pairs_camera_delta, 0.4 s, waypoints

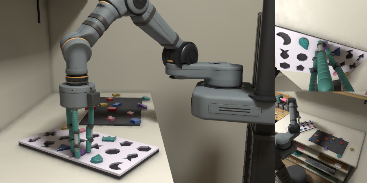R -171 172 857, 0 98 20, -89 9 -45, 38. Base. Camera 1197, 0 -98 -20

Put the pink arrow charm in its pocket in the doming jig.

position x=+0 y=+1 z=+0 rotation rx=+0.0 ry=+0.4 rz=-0.2 grip=+14 | base forward=+0 left=+0 turn_left=+0.0
